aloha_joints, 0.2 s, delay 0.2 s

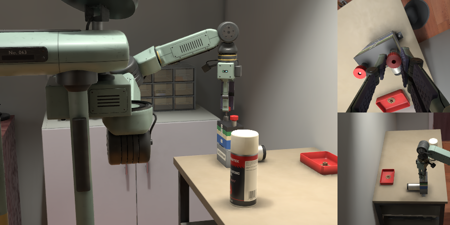R joints -89 112 67 94 65 109 -166, 595 283 192, 0 0 -100, 46 89 0, 24. Torso joints 598. Base. Camera 93 -1206 486, 20 96 -20, 98 -20 -1
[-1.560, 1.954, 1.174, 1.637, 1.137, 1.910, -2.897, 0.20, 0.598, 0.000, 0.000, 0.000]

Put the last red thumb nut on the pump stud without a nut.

[-1.577, 1.961, 1.205, 1.662, 1.129, 1.870, -2.892, 0.00, 0.597, 0.000, 0.000, 0.000]
